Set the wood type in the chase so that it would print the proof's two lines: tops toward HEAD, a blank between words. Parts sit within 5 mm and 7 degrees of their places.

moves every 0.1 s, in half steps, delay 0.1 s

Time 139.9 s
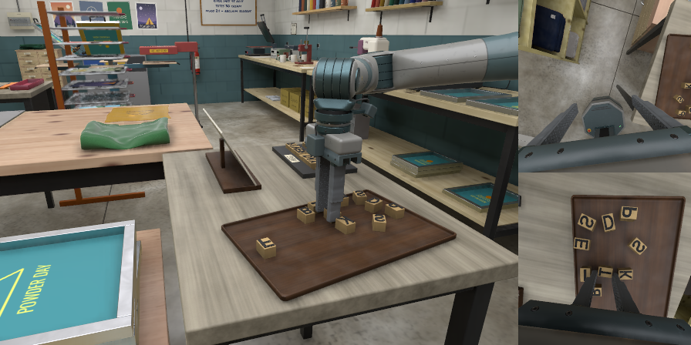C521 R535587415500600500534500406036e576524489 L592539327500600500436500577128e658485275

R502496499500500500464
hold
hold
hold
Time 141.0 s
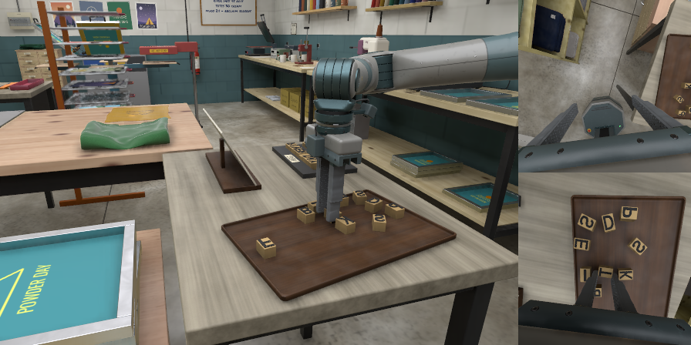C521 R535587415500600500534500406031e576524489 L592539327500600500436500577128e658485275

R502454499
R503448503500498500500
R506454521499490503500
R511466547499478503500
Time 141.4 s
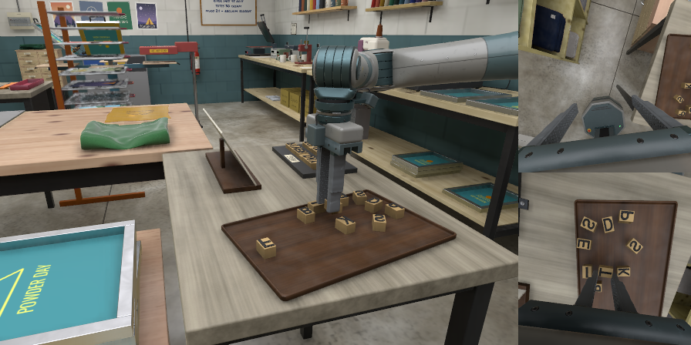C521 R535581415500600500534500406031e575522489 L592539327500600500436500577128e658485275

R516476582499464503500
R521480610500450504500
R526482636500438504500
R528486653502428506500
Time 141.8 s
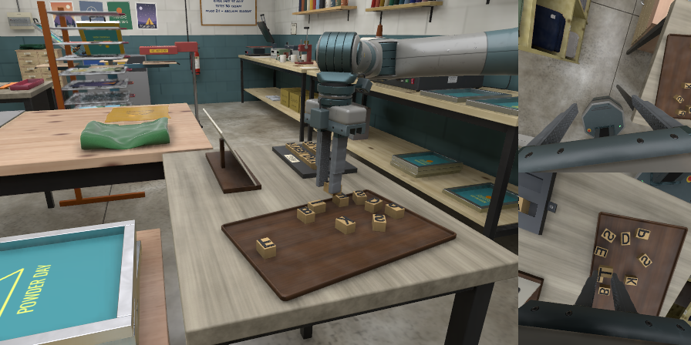C521 R537575430498600499556501417031e586511506 L592539327500600500437500577128e658485275

R529490661502424506500
R530492663502422506500e617394586
R531496665503422507500e618402571
R529500665503422507500e614418557
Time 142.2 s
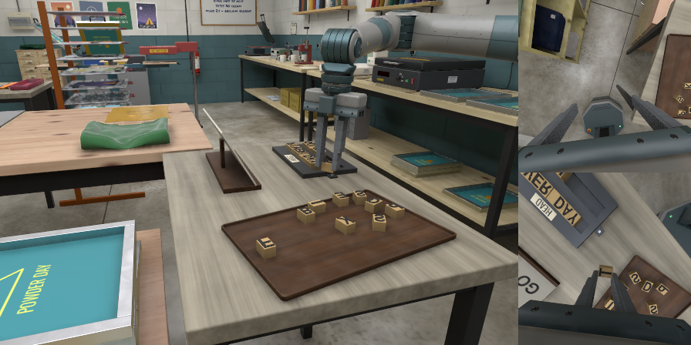C521 R542574455495600499584504446031e602496519 L592539327500600500436500577128e658485275

R529506665504422509500e607432545
R530510663506424508500e599450537
R528514653506428508500
R526516636507436506500
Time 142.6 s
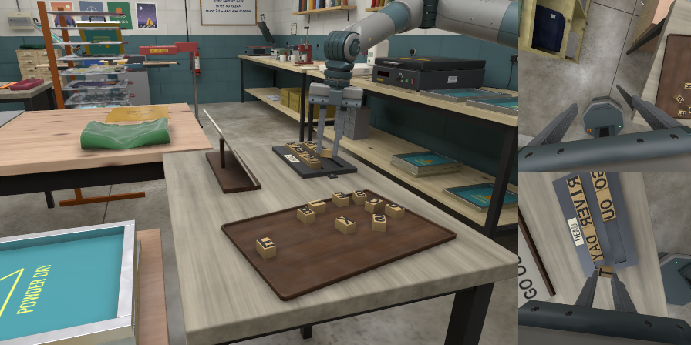C521 R546576485491600497599509490031e623482528 L592539327500600500436500577128e658485275

R520518606506450504500
R515516574506464504500
R510510539
R504502516503492501500
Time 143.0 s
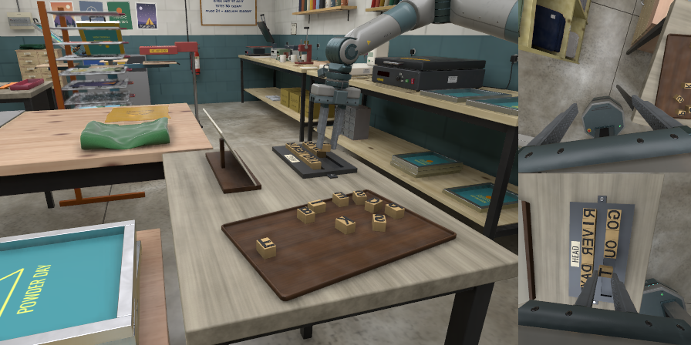C521 R550579505489599496596512524031e633480532 L592539327500600500436500577128e658485275

R503498503
hold
hold
R504508498
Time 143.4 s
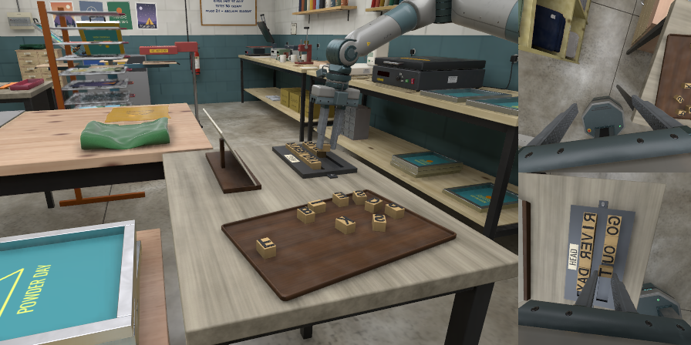C521 R550580508488599497596512527031e634480532 L592539327500600500436500577128e658485275

R504520498500498500500
R502524499
R501520502
R505512502
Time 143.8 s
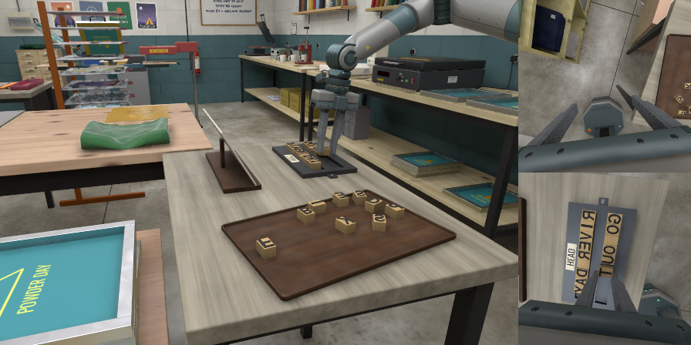C521 R550584507489599497595512528031e632481532 L592539327500600500437500577128e658485275

R510506503
R507502501501500493500
R504502500505500485500
R501506502505500481500
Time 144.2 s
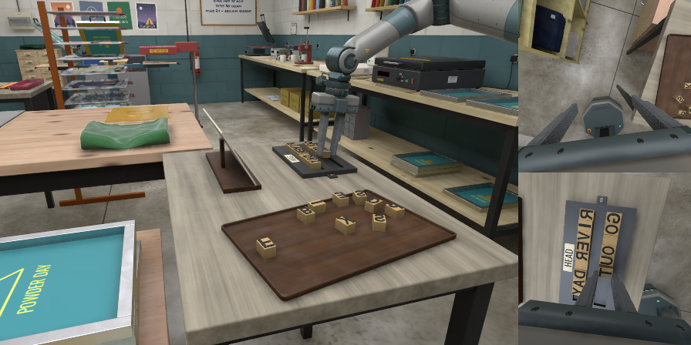C521 R550585508492600498596508528031e630481531 L592539327500600500436500577128e659485275

R500508504504500483500
R500506504503500490500
R500502504503500497510
hold
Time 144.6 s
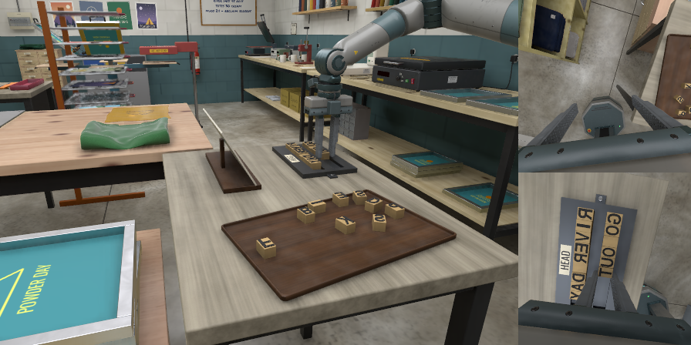C521 R550586509500600500596500528041e625483530 L592539327500600500437500577128e658485275

hold
hold
hold
hold
R504478500
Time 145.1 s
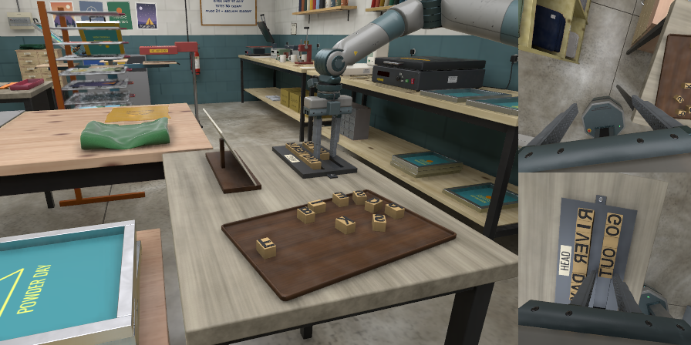C521 R550587509500600500596500528041e625483530 L592539327500600500436500577128e658485275

R505458496500502500500e510496503
R504454479500512500500e507496501
R505464455498526501500
R508474425500544500500
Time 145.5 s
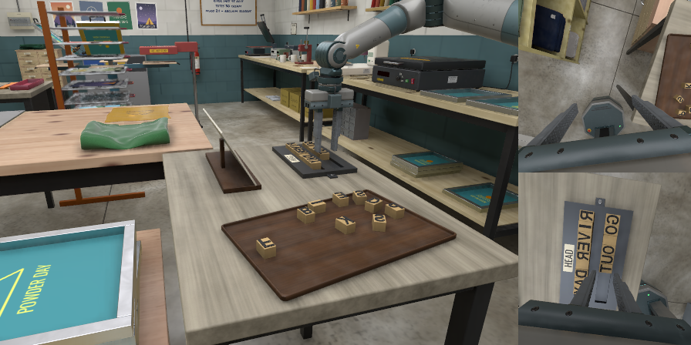C521 R550580505500600500598500522041e626482530 L592539327500600500436500577128e658486275

R510478399500560500500
R512480376500572500500
R514482365498580501500e452520483
R516484359498584501500
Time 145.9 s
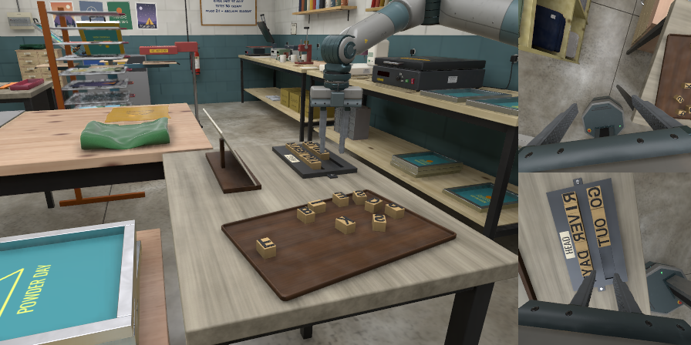C521 R552577485500600501598500481041e621482527 L592539327500600500436500577128e658486275

R515488358498584501500
R515492358500586500500
R514494354498586501500
R515496351498588501500
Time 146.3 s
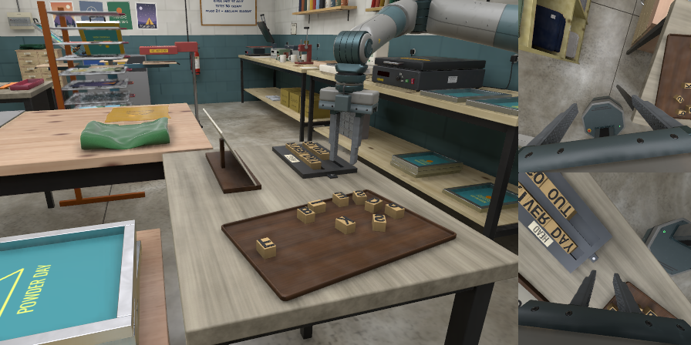C521 R554576463500600501580501440041e612487524 L592539327500600500436500577128e658485275

R515500351497588499500
R515504351497590499500
R516508349500592500500
R515510351500590500500
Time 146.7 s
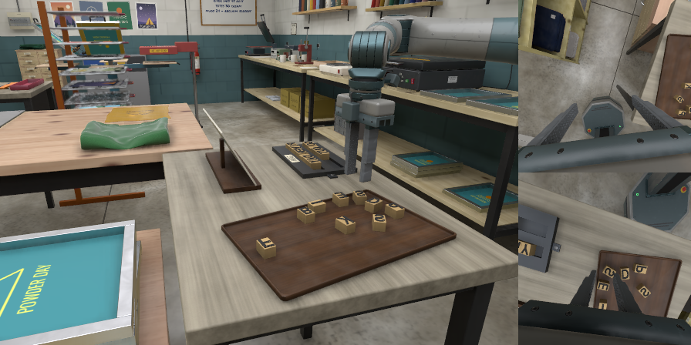C521 R556576433500600500530500405041e591506510 L592539327500600500436500577128e658485275

R516514359500584500500e410596390
R512514381498570501500e431578401
R511514411501552502500e450556419
R508512445500534500500
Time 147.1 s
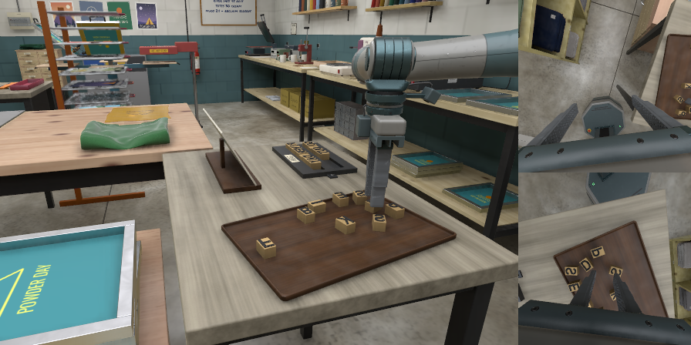C521 R558579411500600500485500401041e577522493 L592539327500600500437500577128e658485275

R506508474500518500500
hold
hold
hold
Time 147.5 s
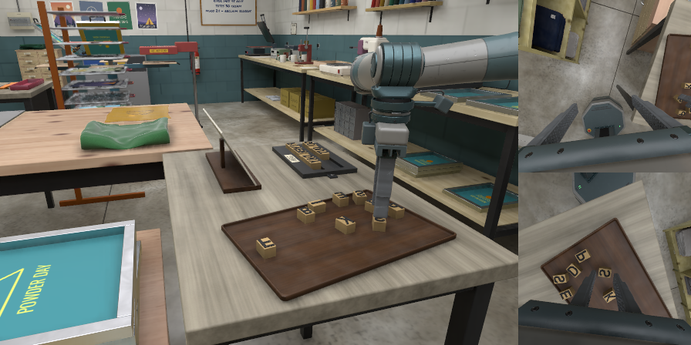C521 R559580407500600500478500403041e576524489 L592539327500600500437500577128e658485275

R502510499
R502524499
R502530499
R503526501
R503518501
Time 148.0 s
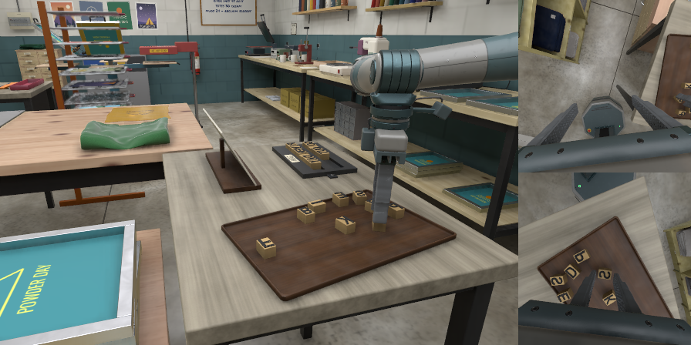C521 R558585407500600500478500402041e576525490 L592539327500600500436500577128e658485275

R503510501
R502504499
hold
hold
